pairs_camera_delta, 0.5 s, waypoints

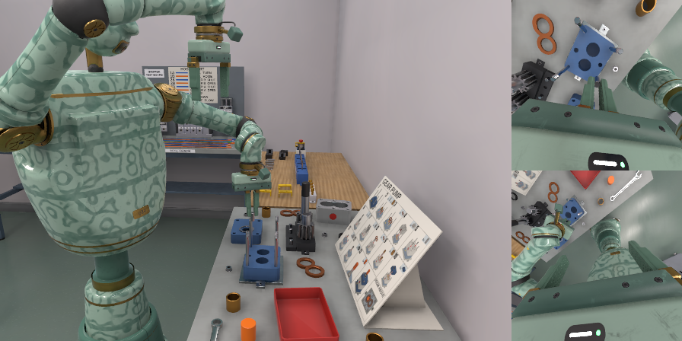R -108 -186 881, 0 96 28, -46 25 -85, 110. L -10 125 1099, 3 98 19, -97 7 -23, 10. Base. Camera 621, 0 -96 -28

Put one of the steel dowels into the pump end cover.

R: position x=+0 y=+0 z=+1 | L: position x=-10 y=+87 z=+14 rotation rx=+0.0 ry=+3.5 rz=+1.3 grip=-10 | base forward=+0 left=+0 turn_left=+0.0
